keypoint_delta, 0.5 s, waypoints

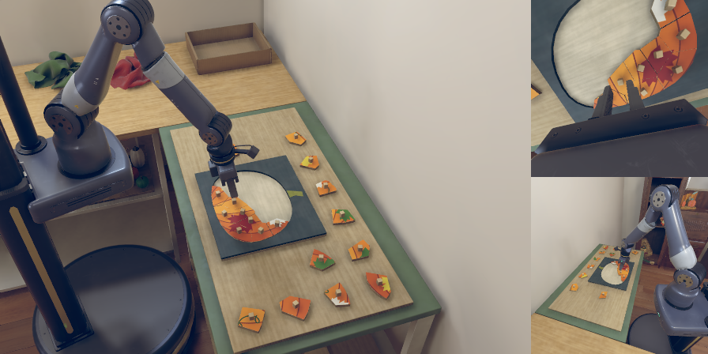R -97 1029 1078, 15 99 4, 22 0 -98, 27. Base. Camera 1915, 0 67 74, 100 0 0

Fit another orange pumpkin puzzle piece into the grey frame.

R500500502 B492466500
